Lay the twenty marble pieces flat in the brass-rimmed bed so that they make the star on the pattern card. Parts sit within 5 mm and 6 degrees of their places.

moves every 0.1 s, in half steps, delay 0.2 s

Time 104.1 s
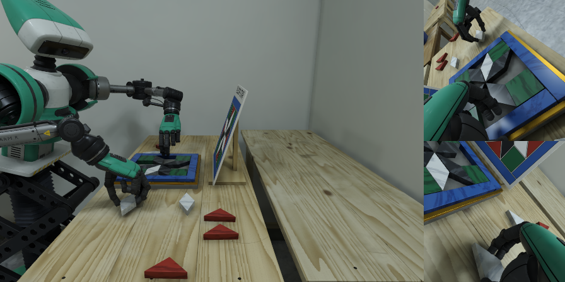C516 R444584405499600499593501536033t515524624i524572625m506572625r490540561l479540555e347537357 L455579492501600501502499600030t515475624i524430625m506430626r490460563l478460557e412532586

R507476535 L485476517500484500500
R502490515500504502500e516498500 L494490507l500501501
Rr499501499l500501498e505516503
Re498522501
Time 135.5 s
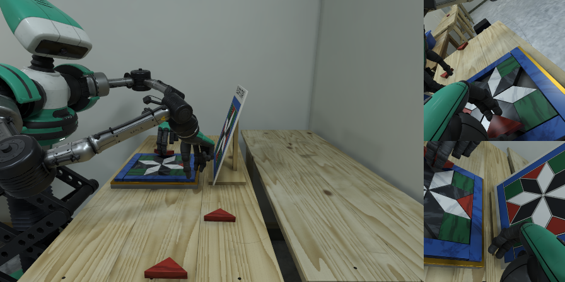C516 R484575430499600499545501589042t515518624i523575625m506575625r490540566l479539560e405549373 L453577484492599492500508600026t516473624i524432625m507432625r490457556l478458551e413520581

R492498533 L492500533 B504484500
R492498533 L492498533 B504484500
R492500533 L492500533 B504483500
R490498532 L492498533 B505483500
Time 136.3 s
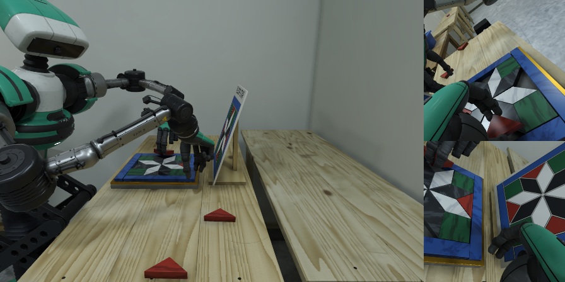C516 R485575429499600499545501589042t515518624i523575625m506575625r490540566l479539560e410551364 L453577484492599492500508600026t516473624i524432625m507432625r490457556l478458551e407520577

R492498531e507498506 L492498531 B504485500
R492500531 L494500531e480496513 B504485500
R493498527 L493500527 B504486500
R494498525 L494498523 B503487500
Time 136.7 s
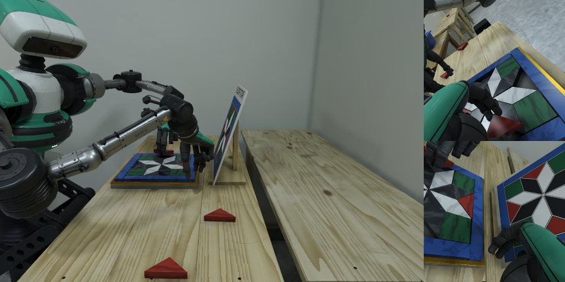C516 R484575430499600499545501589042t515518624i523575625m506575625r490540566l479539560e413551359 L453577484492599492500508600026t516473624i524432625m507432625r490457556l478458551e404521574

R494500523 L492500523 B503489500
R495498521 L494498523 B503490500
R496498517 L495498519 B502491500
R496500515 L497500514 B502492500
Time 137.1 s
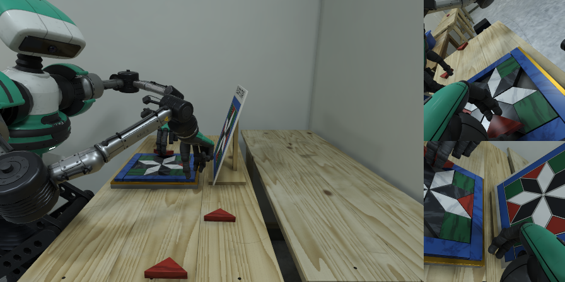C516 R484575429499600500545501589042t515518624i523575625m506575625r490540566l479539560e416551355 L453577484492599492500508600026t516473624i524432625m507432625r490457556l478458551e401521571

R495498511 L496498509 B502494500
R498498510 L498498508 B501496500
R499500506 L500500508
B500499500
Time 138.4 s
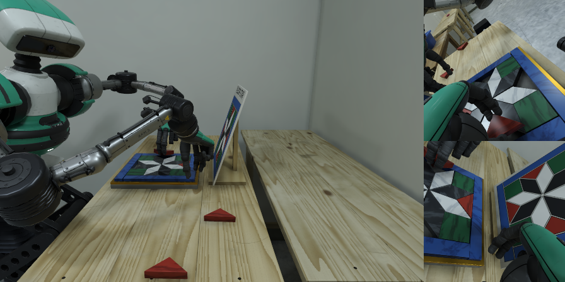C516 R485574429499600499544501590042t515518624i523575625m506575625r490540566l479539560e418551353 L453577484492599492499508600026t516473624i524432625m507432625r490457556l478458551e399522569

R531480436500482500500 L500508500
R536492423500478500500 L502512500
R541504413500476500500 L510508502
R541512412500476500500 L513504505503502497500
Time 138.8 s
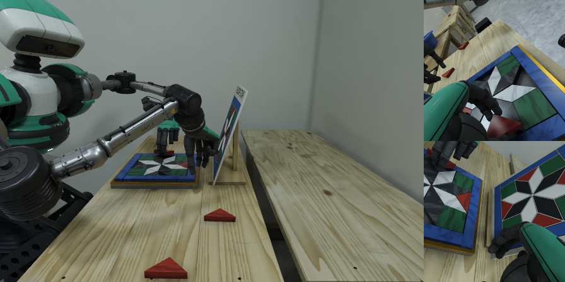C516 R488569421499600499536501593042t515518624i523575625m506575625r490540566l479539560e419548353 L453578485495600492499508600026t516473624i524432625m507432625r490457556l478458551e398522570

R539522419500478500500 L508502502509502490500
R534528430500480500500 L499504498514502485500
R525530444500482500500 L493504496512500487500
R519530459498486500500 L493504496508500494500
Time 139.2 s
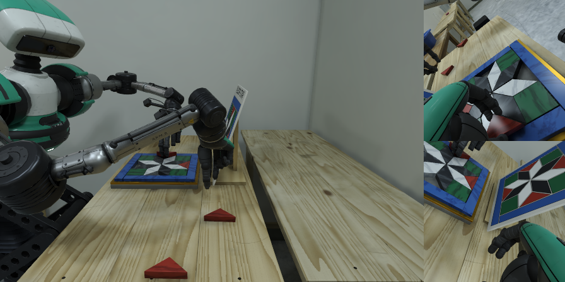C516 R497571403499600500520500598042t515518624i523575625m506575625r490540566l479539560e421546353 L455579485497600495500505600026t516473624i524432625m507432625r490457556l478458551e399522569

R513526474498490500500 L494502499
R508522486498492500500 L494500499
R502516492
R501510496 L500498500t500490497i499504499m500506498
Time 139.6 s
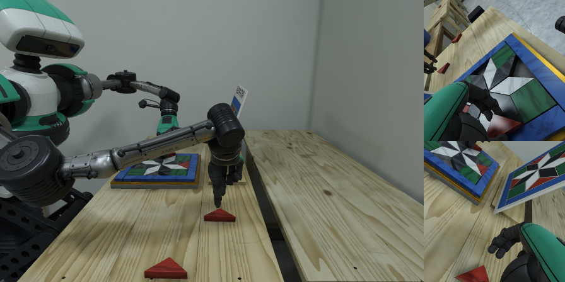C516 R501577394498600500509500600042t515518624i523575625m506575625r490540566l479539560e423545357 L454580485503600501501499600026t516473624i524432625m507432625r490457556l478458551e399522569

Lt500496500i500501500m500502500
R500502500 Lt500501500i500499500m500499500
Lt500501500i500499500m500499500
Lt500501500i500498500m500498500
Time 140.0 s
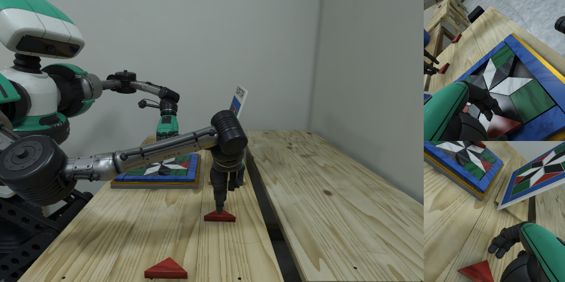C516 R502580393499600500507500600042t515518624i523575625m506575625r490540566l479539560e424545357 L454580485503600501501499600027t515474624i524431625m507431625r490457556l478458551e398522569

Lt500502500i500497500m500498500
Lt500503500m500497500r500501501l500501501
Lt500503500r500502504l500500503
Lt500503500l500501504
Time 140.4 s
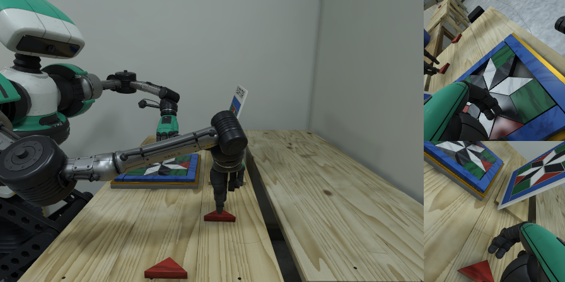C516 R502580393499600500507500600042t515518624i523575625m506575625r490540566l479539560e424545357 L454580485503600501501499600032t515475624i524429625m507429626r490457556l478458551e398522569

Lr500502504l501503504
Lr500501505l501502504
Ll501501504
Lr500499503
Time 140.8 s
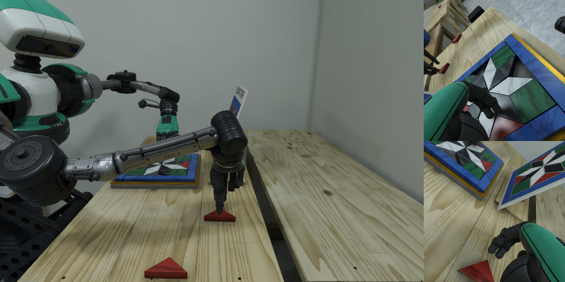C516 R502580393499600500507500600042t515518624i523575625m506575625r490540566l479539560e424545357 L454580485503600501501499600037t515479624i524427625m507427626r490460561l478460555e398522569

L500492500r500500502
L500482502
L499474504500496500500
L497470512500490500500
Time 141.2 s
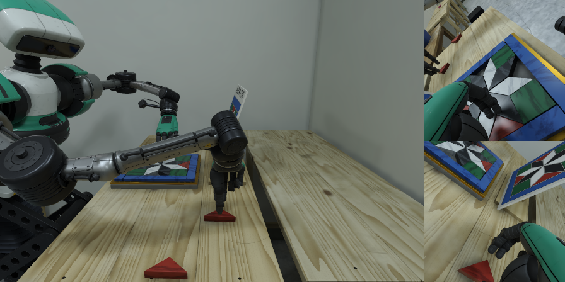C516 R502580393499600500507500600042t515518624i523575625m506575625r490540566l479539560e424545357 L454580485503600501501499600037t515479624i524427625m507427626r490460565l479461559e398522569

L497466526498480500500
L495464542498470500500t500503500i500497500m500497500
L494462563500462502500t500508500i500491500m500492500
L493462577500456502500t500511500i500489500m500489500
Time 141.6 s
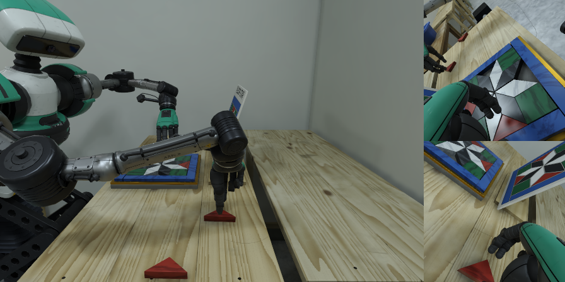C516 R502580393499600500507500600042t515518624i523575625m506575625r490540566l479539560e424545357 L454574488503600501493500600037t515479624i524427625m507427626r490460566l479461559e395521571

L492462589500452502500
L490464595500450502500
L492468597500450502500m500499500
L493470597500452502500
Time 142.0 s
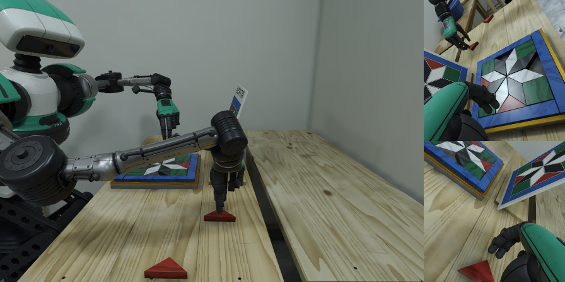C516 R502580393499600500507500600042t515518624i523575625m506575625r490540566l479539560e424545357 L453566503503600501463500593058t515489624i524417625m507416626r490460566l479461559e378523576

L493472599500452502500e430524500
Re499496496 L492474601500450502500e435528496
L491476599501450502500e444526494
L492474597502450500500
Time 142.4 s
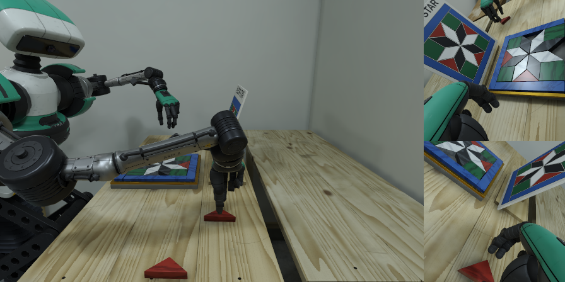C516 R502580393499600500507500600042t515518624i523575625m506575625r490540566l479539560e424546357 L451560523502600500433501574060t515491624i524416625m507415626r490460566l479461559e361527577

L492482589501452502500
L495484577501456502500
L497486561501462502500
L496490547502470500500
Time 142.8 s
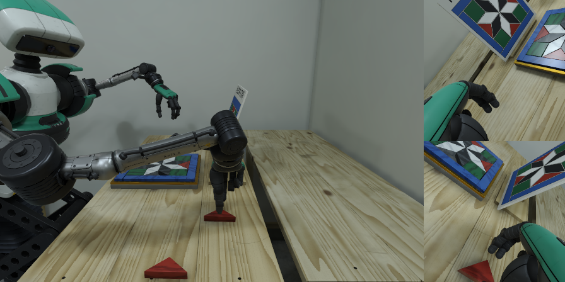C516 R501580393499600500507500600042t515518624i523575625m506575625r490540566l479539560e424545357 L449555543501600501411500546060t515491624i524416625m507415626r490460566l479461559e350531576

L496492530500478500500
L497494520500484500500
L499496510500488500500e500504502
L501498504e502504500
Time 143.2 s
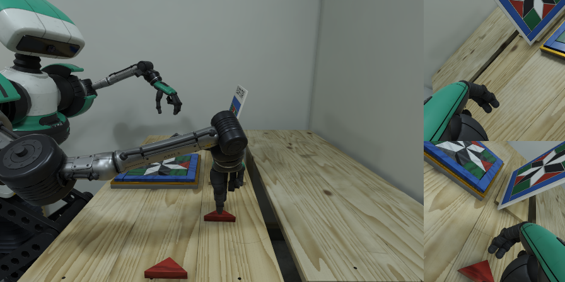C516 R502580393499600500507500600042t515518624i523575625m506575625r490540566l479539560e424545357 L448553554500600501403500525060t515491624i524416625m507415626r490460566l479461559e346532575

L501500502502498500500e501502502
Le502500500
hold
hold
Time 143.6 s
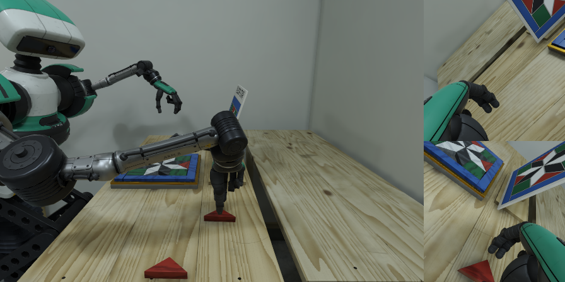C516 R502580393499600500507500600042t515518624i523575625m506575625r490540566l479539560e424545357 L448552555500600501402500519060t515491624i524416625m507415626r490460566l479461559e346532575

hold
R500508500
R500518500500502500500
R500526500
R500526498
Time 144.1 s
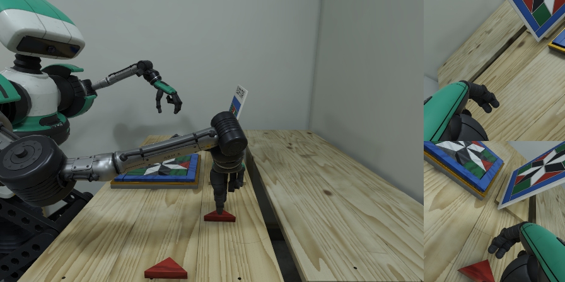C516 R502581393499600500507500600042t515518624i523575625m506575625r490540566l479539560e424545357 L448552555500600502402500519060t515491624i524416625m507415626r490460566l479461559e346532575

R500520500
R500512500
R498506500
hold
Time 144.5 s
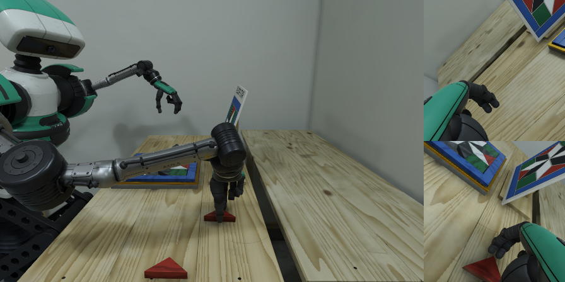C516 R502586393499600500508500600042t515518624i523575625m506575625r490540566l479539560e423547357 L448552555500600502402500519060t515491624i524416625m507415626r490460566l479461559e347532575

hold
R500500500
Rt500505500i500495500m500495500
Rt500511500i500489500m500489500
Rt500503500i500499500m500499500r500500499l500500499
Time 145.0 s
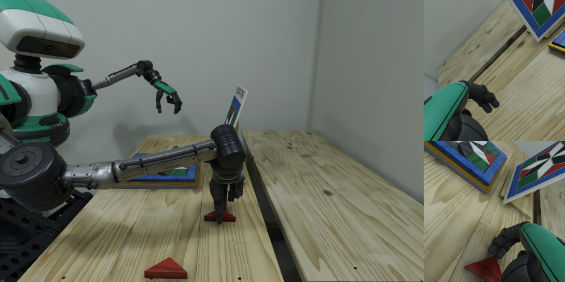C516 R502586393499600500508500600042t515518624i523575625m506575625r490540566l479539560e423548357 L448552555500600502402500519060t515491624i524416625m507415626r490460566l479461559e346532575

Rt500507499i500498499m500498499r500500498l500500498
Rt501512497i499496499m500496498r500500497l501500497
Rt501514497i499493499m500493498r500500497
R500496500r500500497l501500497
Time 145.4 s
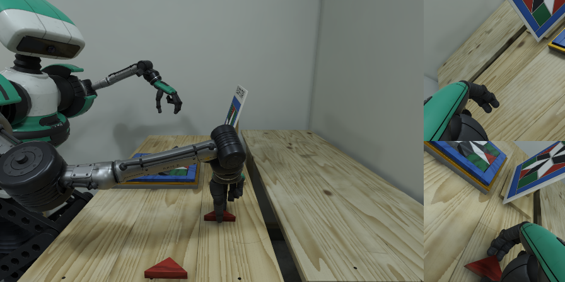C516 R502587393499600500508500600029t515526624i524570625m506570625r490540565l479539559e423548357 L448552555500600502402500519060t515491624i524416625m507415626r490460566l479461559e347532575

R500488500i499493498m500493498r500500497
R498480501r500500497l500500498
R494474507r500500497l500500498
R483468516502500499500t501512497l500500498
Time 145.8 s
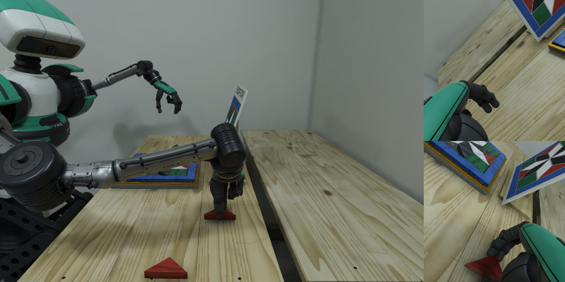C516 R502585393499600500508500600027t515527624i523568625m506568625r491540561l479539555e423547357 L448552555500600502402500519060t515491624i524416625m507415626r490460566l479461559e346532575

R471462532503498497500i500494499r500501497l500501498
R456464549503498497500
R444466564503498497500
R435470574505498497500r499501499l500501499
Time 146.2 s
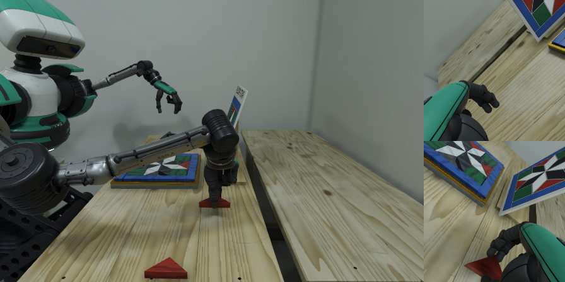C516 R498579398500600501508499600026t515527624i524568625m506568625r491541558l479540553e421547354 L448552555500600502402500519060t515491624i524416625m507415626r490460566l479461559e347532575

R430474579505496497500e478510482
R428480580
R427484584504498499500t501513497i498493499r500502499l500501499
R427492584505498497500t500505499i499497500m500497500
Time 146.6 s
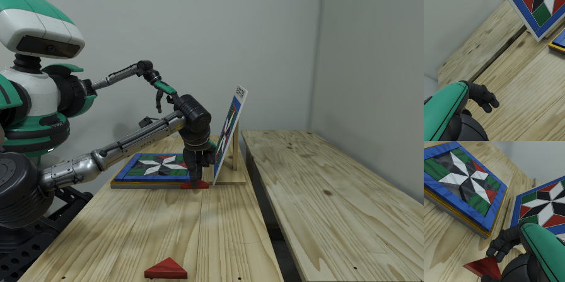C516 R484573413503600503506497600017t516533623i524565624m506565624r490542557l478541552e416550350 L448552555500600502402500519060t515491624i524416625m507415626r490460566l479461559e346532575

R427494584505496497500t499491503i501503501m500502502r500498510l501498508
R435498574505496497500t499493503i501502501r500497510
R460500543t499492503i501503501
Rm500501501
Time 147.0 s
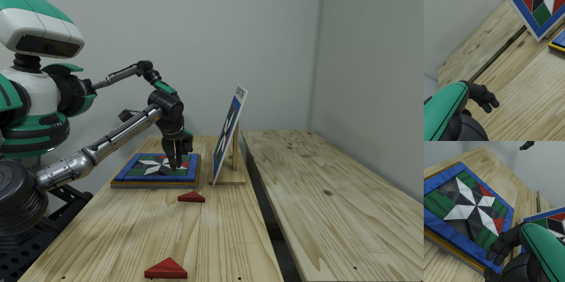C516 R469571430505600505504495600013t516535623i523563625m506563624r490541562l479540556e414553349 L448552555500600502402500519060t515491624i524416625m507415626r490460566l479461559e346532575

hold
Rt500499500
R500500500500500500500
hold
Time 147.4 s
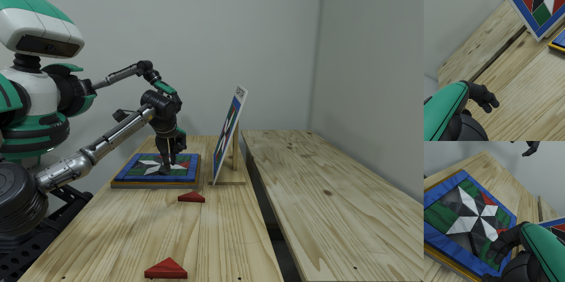C516 R466571434506600506503494600020t515530625i524565625m506565625r490540566l479539559e414555350 L448552555500600502402500519060t515491624i524416625m507415626r490460566l479461559e346532575

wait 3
R499484498500502500500t500496500i500504500m500504500
R500470492500508502500t500490500i500510500m500510500
R502460476500518502500t500490500i500510500m500510500
R506458460499526504500
R507464440499536506500
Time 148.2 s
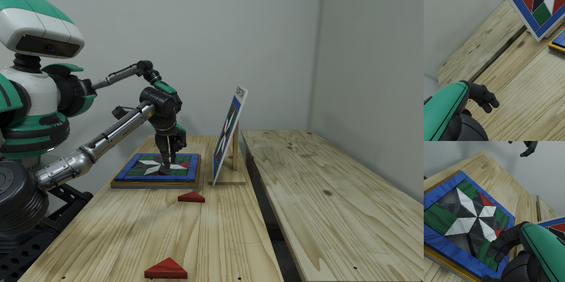C516 R466569433505600506506494600029t515525625i524569625m506569625r490540566l479539559e414554349 L448552555500600502402500519060t515491624i524416625m507415626r490460566l479461559e346532575

R509472424496544507500
R510488420496546507500
R511502426497542505500
R507514440497536505500
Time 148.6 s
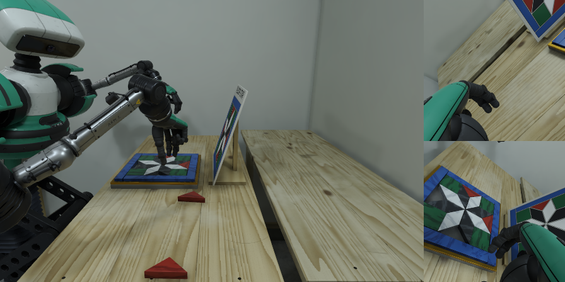C516 R468561422503600504530496595042t515519625i524575625m506576626r490540566l479539559e409549342 L448552555500600502402500519060t515491624i524416625m507415626r490460566l479461559e346532575

R505520456497528503500
R503522472498520501500
R502522484498514501500
R502516492498508501500
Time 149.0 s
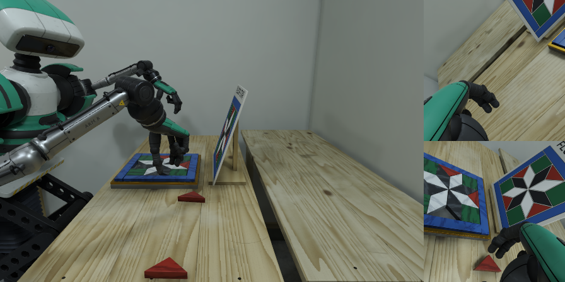C516 R469563409500600501554499584042t515519625i524576625m506576626r490540566l479539559e401547335 L448552555500600502402500519060t515491624i524416625m507415626r490460566l479461559e346532575

R500512498
R500506500
R500504500
hold
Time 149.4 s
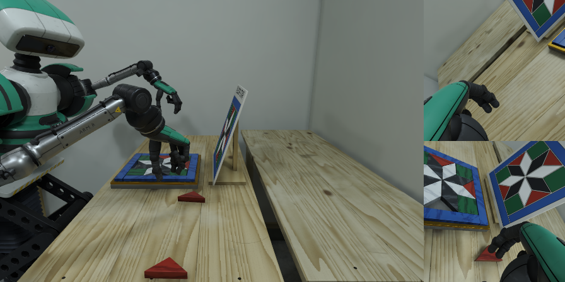C516 R470567406499600500560501580042t515519625i524576625m506576626r490540566l479539559e399547334 L448552555500600502402500519060t515491624i524416625m507415626r490460566l479461559e346532575

hold
hold
R501492490500496500500
R502486478500492500500
R505486458500486500500
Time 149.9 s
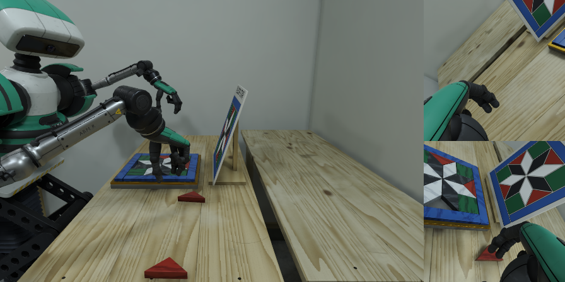C516 R470567406499600500559501580042t515519625i524576625m506576626r490540566l479539559e399548334 L448552555500600502402500519060t515491624i524416625m507415626r490460566l479461559e346532575

R508492438500482500500
R509500418500478500500
R510506405500474500500
R512512398500472500500e483486487
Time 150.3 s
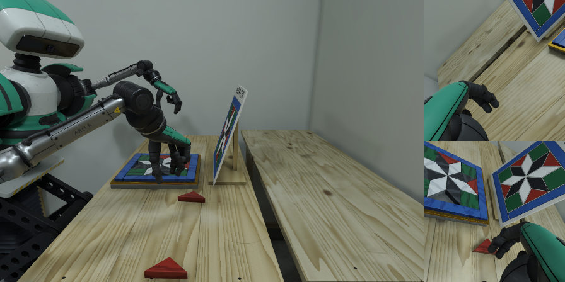C516 R471565399499600500552501585042t515519625i524576625m506576626r490540566l479539559e397546332 L448552555500600502402500519060t515491624i524416625m507415626r490460566l479461559e346532575

R513516394500472502500
R513518392500472502500
R512524396500472500500
R512528404498474500500
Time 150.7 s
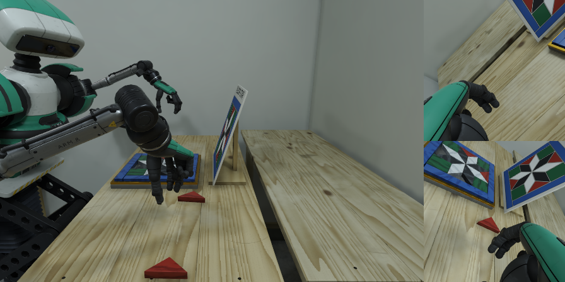C516 R473567378499600500535500594042t515519625i524576625m506576626r490540566l479539559e393544329 L448552555500600502402500519060t515491624i524416625m507415626r490460566l479461559e346532575

R509530416498476500500
R507528432498480501500
R505528448498482501500
R504526468498486500500
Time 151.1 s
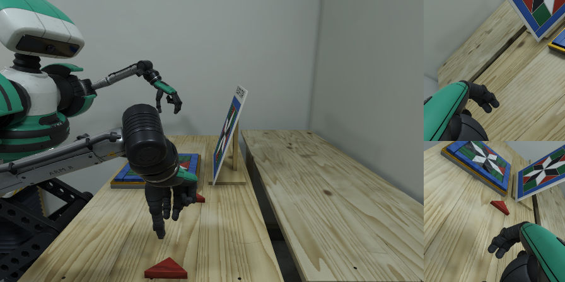C516 R475573358499600501517499599042t515519625i524576625m506576626r490540566l479539559e395544331 L448552555500600502402500519060t515491624i524416625m507415626r490460566l479461559e346532575

R503522480498490500500
R501516490
R501510496
hold
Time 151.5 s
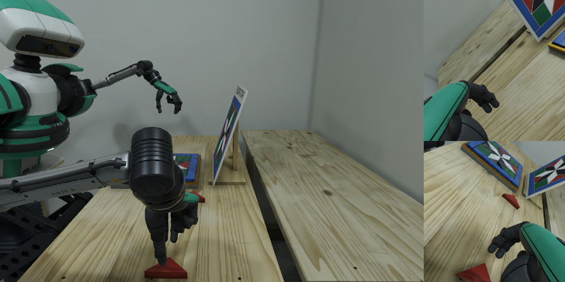C516 R476578350499600500506500600042t515519625i524576625m506576625r490540566l479539559e399545333 L448552555500600502402500519060t515491624i524416625m507415626r490460566l479461559e346532575

R500502500
hold
hold
hold
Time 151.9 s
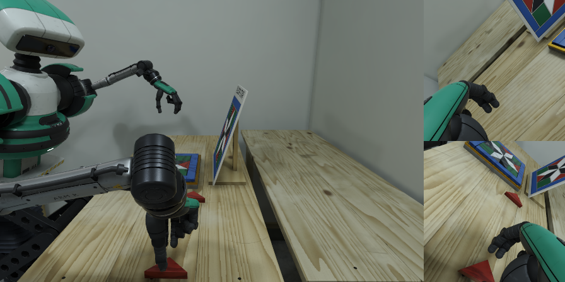C516 R476580349499600500506500600042t515519625i524576625m506576626r490540566l479539559e399545333 L448552555500600502402500519060t515491624i524416625m507415626r490460566l479461559e346532575

R502508500
R504518501
R502526500502498500500
R500524498
R500520500
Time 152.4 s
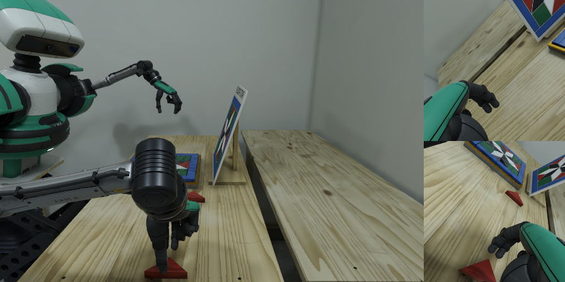C516 R477582349499600500506500600042t515519625i524576625m506576625r490540566l479539559e399546333 L448552555500600502402500519060t515491624i524416625m507415626r490460566l479461559e346532575

R500514500
hold
R500502500
hold
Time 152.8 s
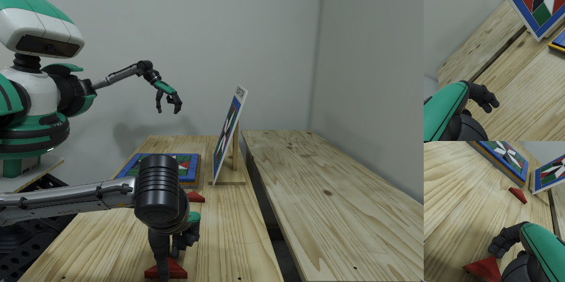C516 R477586349499600501505500600042t515519625i524576625m506576626r490540566l479539559e399547334 L448552555500600502402500519060t515491624i524416625m507415626r490460566l479461559e346532575

Rt500504500i500497500m500497500
Rt500506500i500492500m500491500
Rt500506500i500489500m500490500
Rt500505500i500495500m500494500
Rt500501500i499500500m500499500
